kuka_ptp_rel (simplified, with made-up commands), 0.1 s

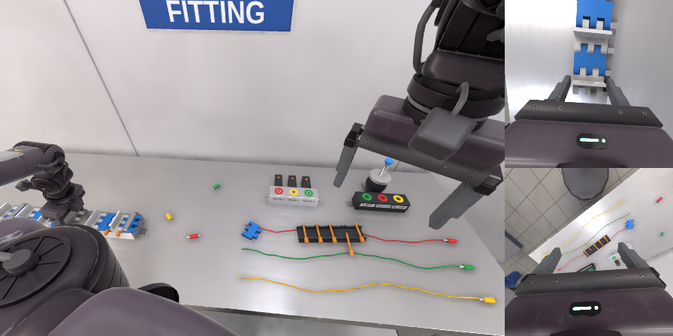R joints 146 11 -102 97 -84 54 173, 374 10 444, 0 0 -100, 0 100 0, 110. L joints 82 111 -113 73 -59 -8 -6, 118 773 57, -16 28 -95, 87 49 0, 68. Torso joints 854. Base. Camera 122 52 670, 60 41 -69, 57 -82 0

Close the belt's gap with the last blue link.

L: PTP_REL {A1 -0.61, A2 0.94, A3 2.40, A4 1.05, A5 -1.65, A6 -0.49, A7 -0.73}
L: GRIP(76.2)
